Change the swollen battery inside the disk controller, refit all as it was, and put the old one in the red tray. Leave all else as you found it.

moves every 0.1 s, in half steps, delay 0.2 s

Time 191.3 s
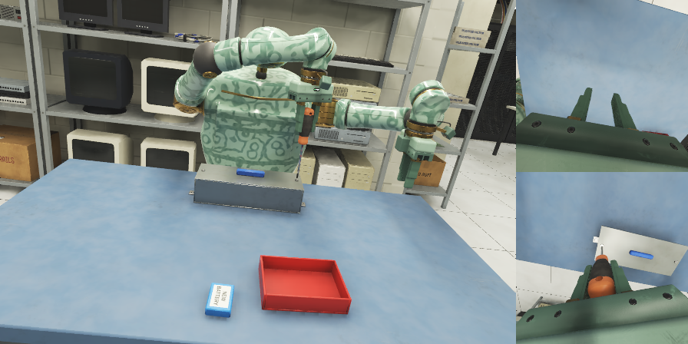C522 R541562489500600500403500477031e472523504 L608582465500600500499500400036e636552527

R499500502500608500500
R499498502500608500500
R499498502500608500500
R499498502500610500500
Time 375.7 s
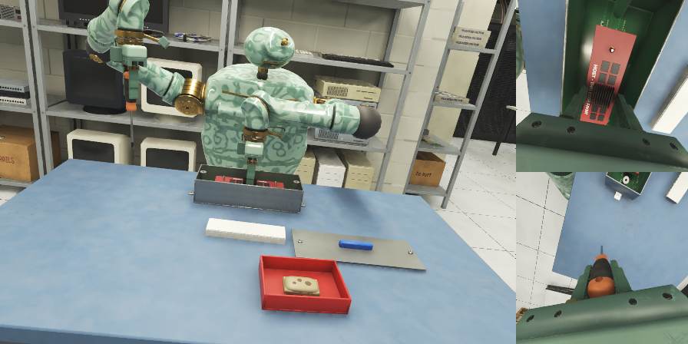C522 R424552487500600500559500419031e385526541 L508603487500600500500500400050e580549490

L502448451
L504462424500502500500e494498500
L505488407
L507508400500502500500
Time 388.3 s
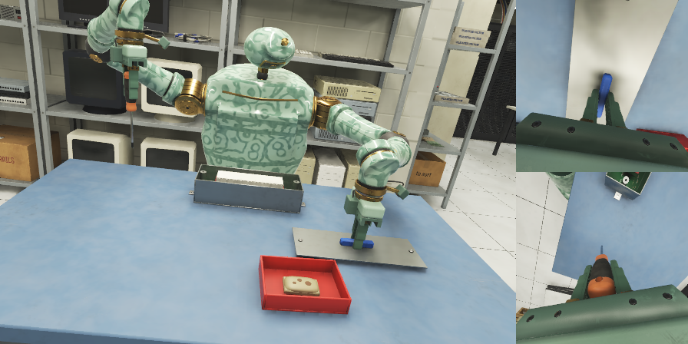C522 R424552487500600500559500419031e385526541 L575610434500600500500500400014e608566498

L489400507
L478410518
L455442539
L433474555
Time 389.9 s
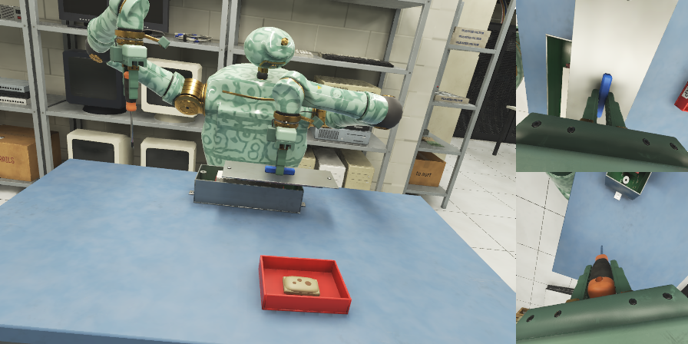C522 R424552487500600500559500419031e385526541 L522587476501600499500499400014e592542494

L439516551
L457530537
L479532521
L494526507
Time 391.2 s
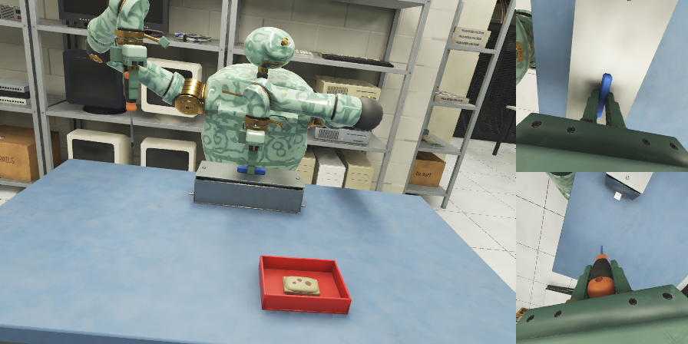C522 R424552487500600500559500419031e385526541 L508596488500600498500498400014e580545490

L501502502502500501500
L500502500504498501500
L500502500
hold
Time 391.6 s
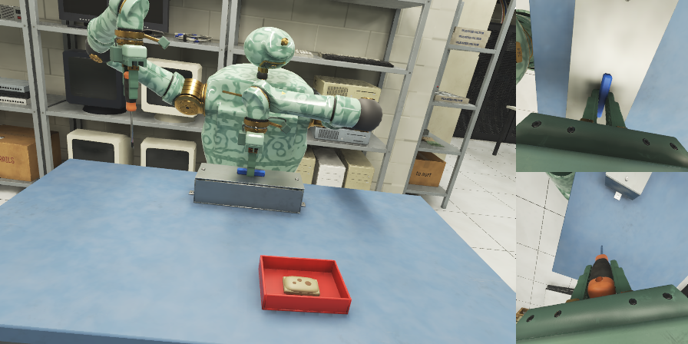C522 R424552487500600500559500419031e385526541 L508597488500600499500499400014e580546490

hold
L501500502500500500522
hold
hold
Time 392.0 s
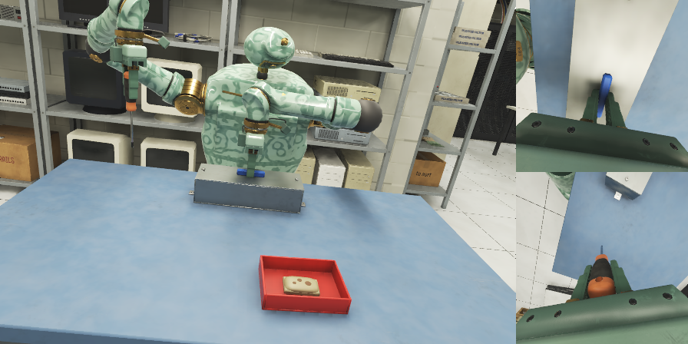C522 R424552487500600500559500419031e385526541 L508598488500600499501499400031e580546490

hold
L500488500
L500466500
L515452498
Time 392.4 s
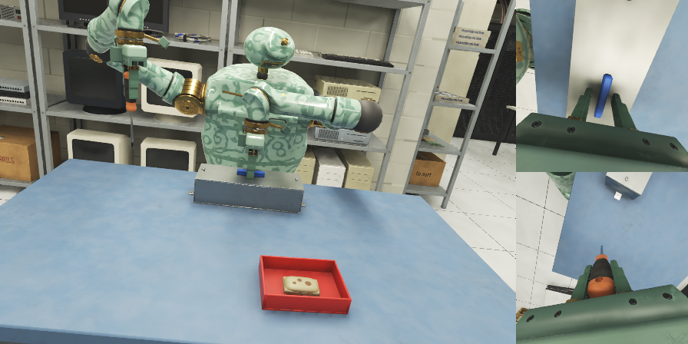C522 R424552487500600500559500419031e385526541 L508598488500600500501500400036e580546490

L545448490
R508498502500496500500 L574460483
R520500502500490500500 L592480480
R533502502500482500500 L599492477e588512526
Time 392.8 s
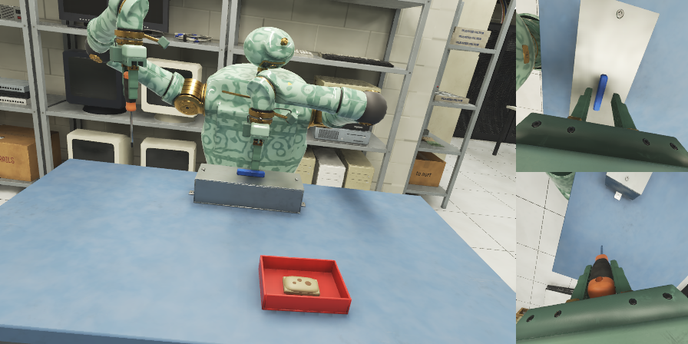C522 R424552488500600500560500420031e385526541 L517587486499600500501500400036e589539494

R545504503500474500500 L601494478e585520530
R554504502500468500500 L602494479501502498500
R558504503500466500500 L603496477
R558504503500466500500 L601496476
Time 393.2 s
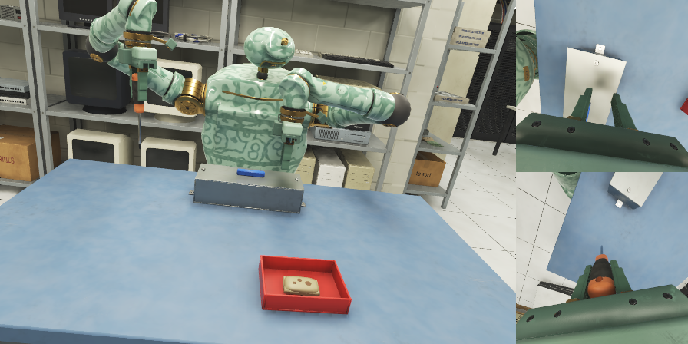C522 R432553488500600500572500430031e387525537 L536586481499600500501500400036e608543500

R558504503500466500500 L601496476
R558504503500466500500 L601494476
R558504503500466500500 L603494477
R555504504501466498500 L601494478
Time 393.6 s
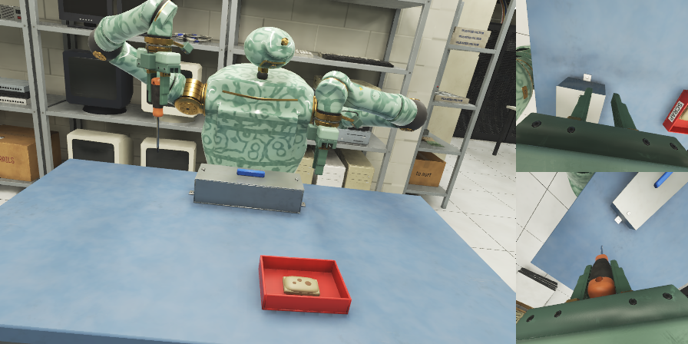C522 R445554488500600500587500451031e393522530 L558585476499600500500500400036e623546510

R555504504501468498500 L601496478
R558504503498468499500 L601496476
R558504503498466499500 L601494476
R556504502500466500500 L599494476
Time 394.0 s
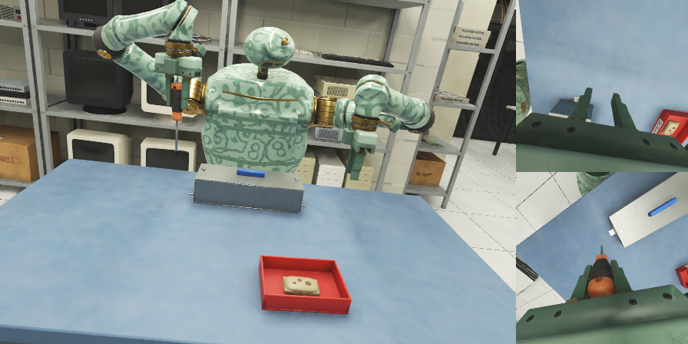C522 R457555488500600500597500475031e399520524 L581584471499600500500500400036e632549520

R553504503500468500500 L597494477
R548504502501472498500 L585496480
R535502502501480498500 L565496486
R520500502500488500500 L538496493
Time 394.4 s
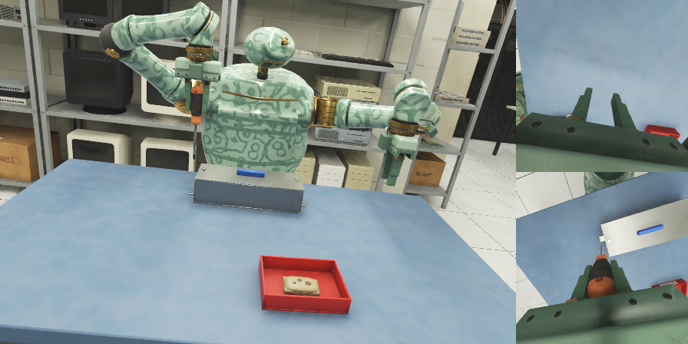C522 R471557488500600500600500503031e407519518 L605583465499600500500500400036e636551525

L513498498
hold
L498498499
hold
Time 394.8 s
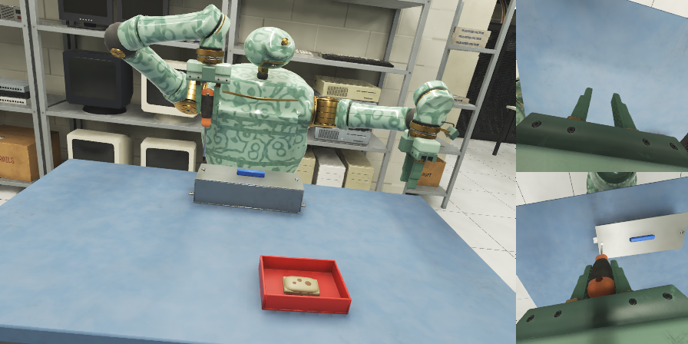C522 R474557488500600500600500508031e409518516 L610582464500600500500500400036e637552526

hold
L499500502500502500500
R499500502
R501510502
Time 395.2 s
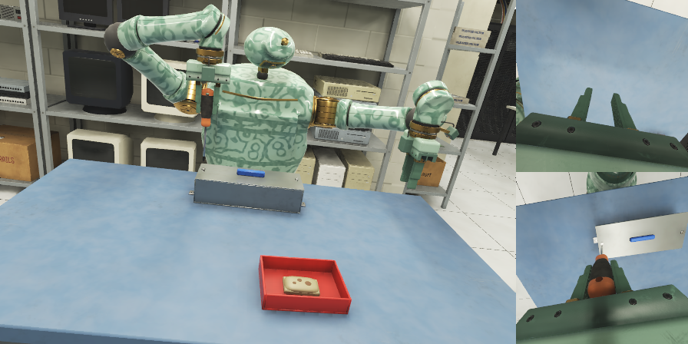C522 R473557488500600500600500508031e409518516 L610582464500600500500500400036e637552526

R501522502
R499524502
R499520502
R501514502
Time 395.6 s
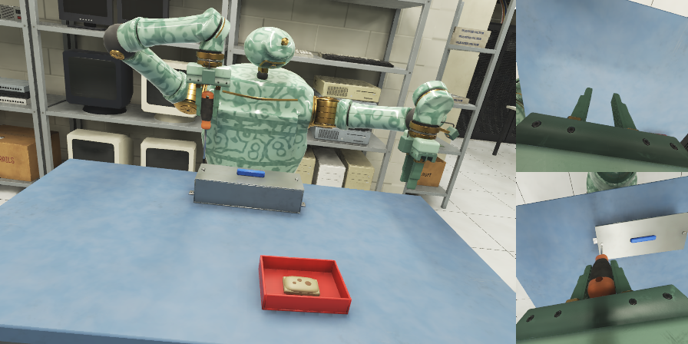C522 R474560489500600500600500508031e408520515 L610582464500600500499500400036e637552526

R502512501500506500500
R498508501500544500500
R498506501501588498500
R496506501501606498500
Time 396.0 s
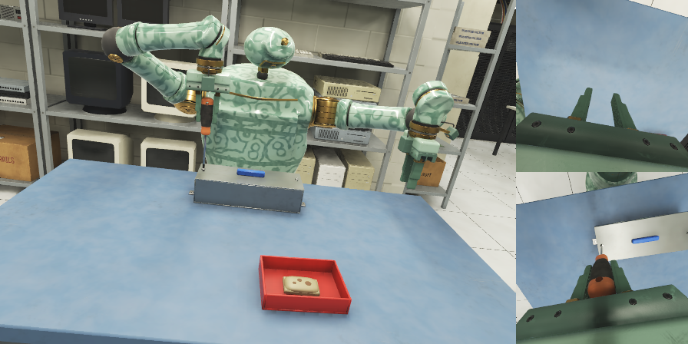C522 R474563489500600500600500501031e407522515 L610582464500600500499500400036e637552526

R498506501501610498500
R497506503500610500500 L500498500
R497506503500612500500
R497506503502612499500
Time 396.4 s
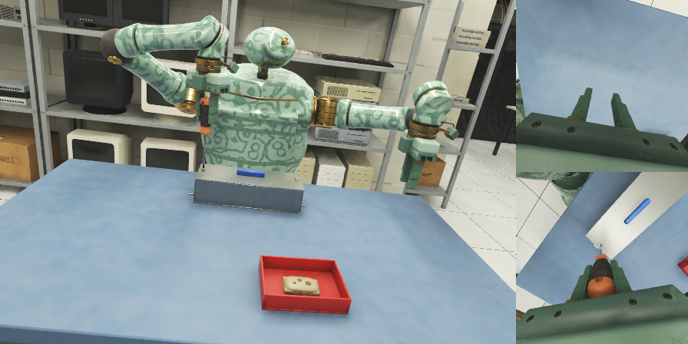C522 R473563489500600500572500430031e407523514 L610582464500600500499500400036e637552526

R497506503502610499500
R499506504502610499500
R501506504502610501500
R501506504502610501500
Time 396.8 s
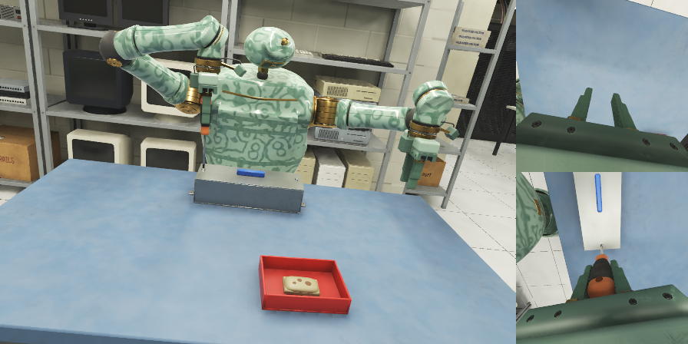C522 R473563490500600500485500401031e406525513 L610582464500600500499500400036e637552526

R501506504502610499500
R501506504502610499500
R501506502502612499500
R503506503502610501500
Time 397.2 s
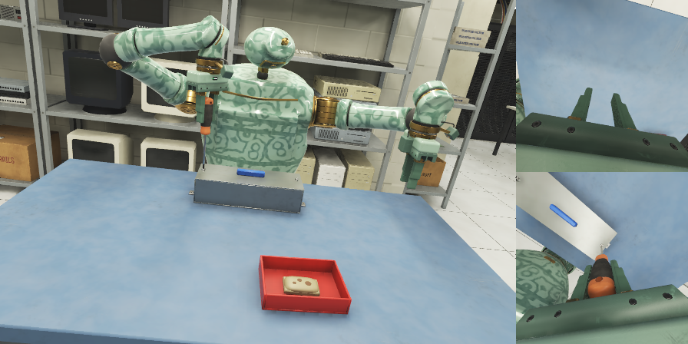C522 R473563490500600500423500436031e406527512 L610582464500600500499500400036e637552526

R503506503502610501500
R502506501502610499500
R502506501502610499500
R502506501502610499500
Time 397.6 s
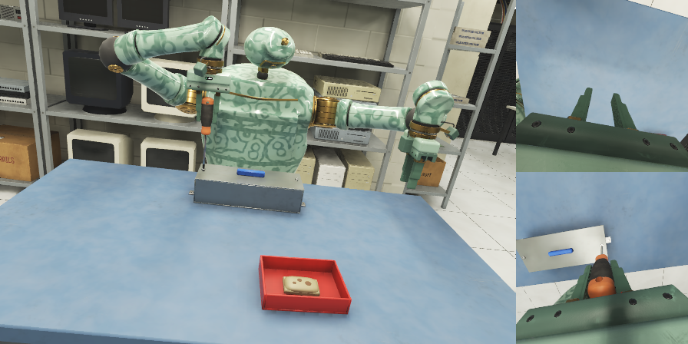C522 R474563490500600500403500524031e407529510 L610582464500600500499500400036e637552526

R502506499502610499500
R502506499502610499500
R501506498502612499500
R501506498501612498500
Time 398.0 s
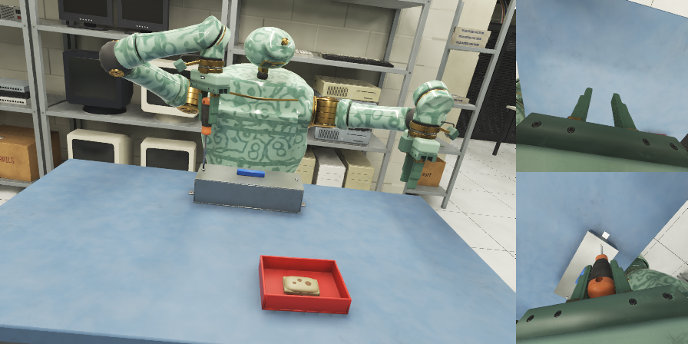C522 R474563490500600500444500583031e408531508 L610582464500600500499500400036e637552526

R501506498501602498500
R498506499501562498500
R500506500502522499500
R500506500
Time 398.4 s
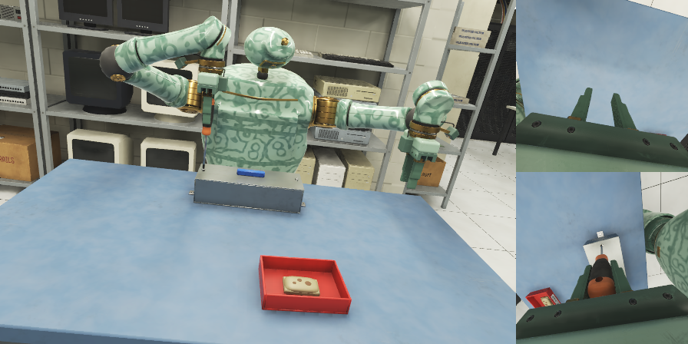C522 R475563489500600500517500599031e409534506 L610582464500600500499500400036e637552526

hold
R499504502500498500500
R499496502500484500500
R499490502500464500500
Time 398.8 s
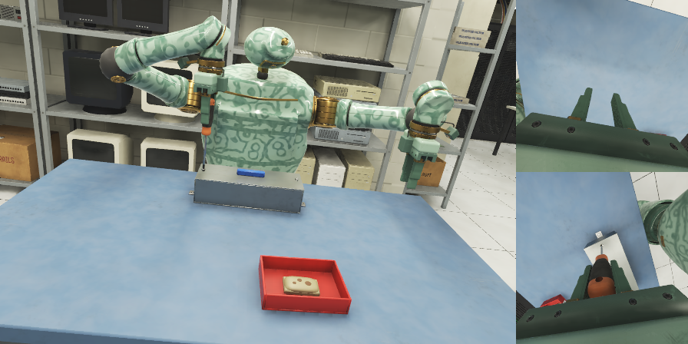C522 R474563489500600500521500598031e409534506 L610582464500600500499500400036e637552526

R499488504500434500500
R500494506500406500500
R499498504500394500500
R499498504498392501500
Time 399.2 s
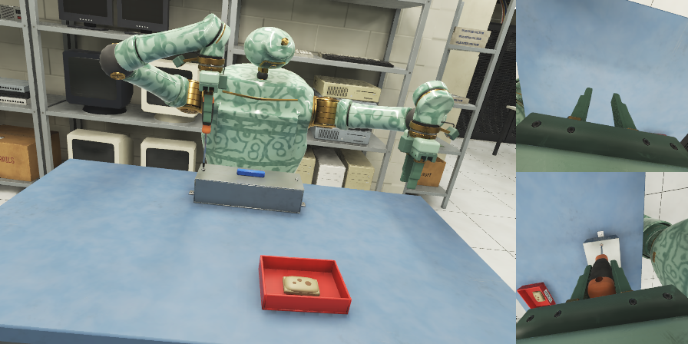C522 R474562490500600500473500596031e409531508 L610582464500600500499500400036e637552526

R499498504498390501500
R497498503500390500500
R495498503500392500500
R496498501498392499500
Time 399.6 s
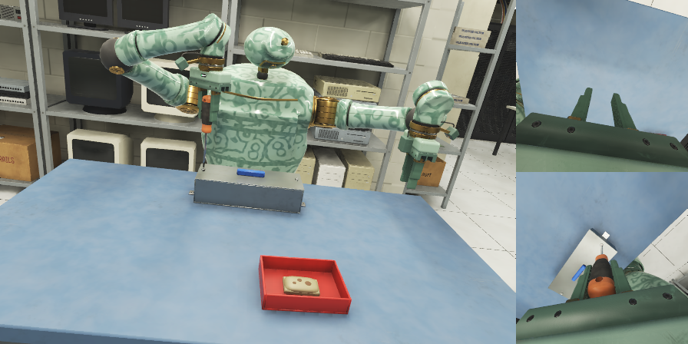C522 R474562490500600501406500535031e408528510 L610582464500600500499500400036e637552526

R498500501498390501500
R498498501499390502500
R498498499499392502500
R498498499500392500500
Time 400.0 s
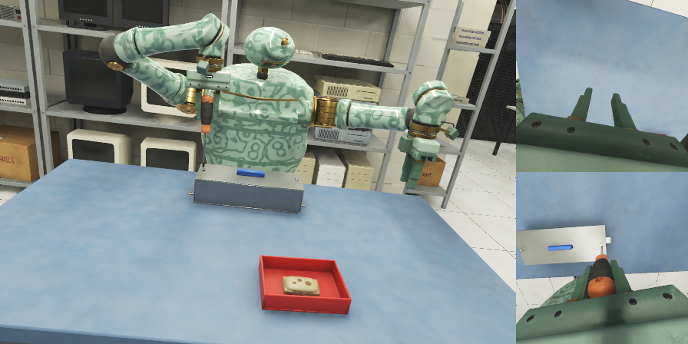C522 R473562490500600500411500454031e407525512 L610582464500600500499500400036e637552526

R496498499500390500500
R498498499500390500500
R498500499500390500500
R499500498498392501500
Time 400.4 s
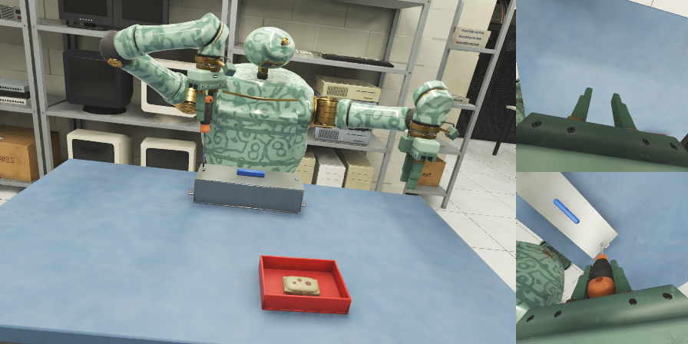C522 R473561490500600500465500406031e407524514 L610582464500600500499500400036e637552526

R501498498498392501500
R501498498500390500500
R501498498500392500500
R502498499499392502500
